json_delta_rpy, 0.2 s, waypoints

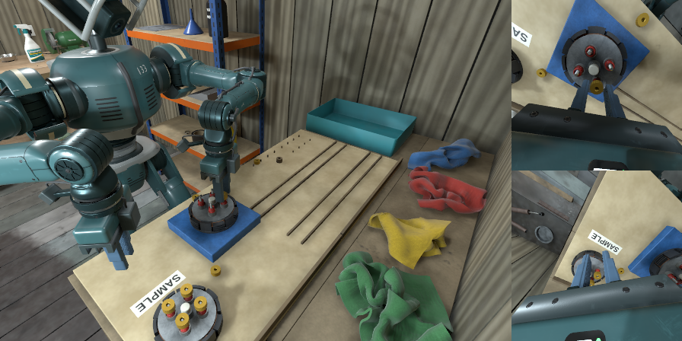R 521 -266 163, 0 -1 -100, -71 71 0, 22. L 490 7 124, 0 -1 -100, -36 93 -1, 28. Base. Camera 917 -359 567, -54 63 -56, 76 65 -1

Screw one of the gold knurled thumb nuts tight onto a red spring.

{"right": {"position": {"x": -0.1, "y": 0.0, "z": -0.3}}, "left": {"position": {"x": -0.1, "y": -0.3, "z": -0.5}, "rotation": {"roll": -0.1, "pitch": 0.3, "yaw": 31.4}, "grip": 0.00}, "base": {"forward": 0.1, "left": 0.1, "turn_left": 0.0}}
